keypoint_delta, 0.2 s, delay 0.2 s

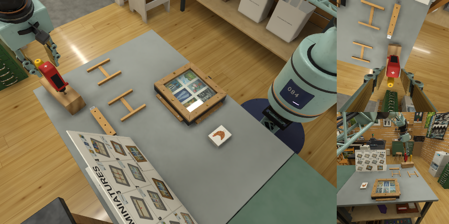R -404 529 492, -21 96 17, -66 -1 -75, 52. Base. Camera 1583, 1 86 51, 100 -1 0

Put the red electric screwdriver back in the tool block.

R527442504500500501500501501 B500500500
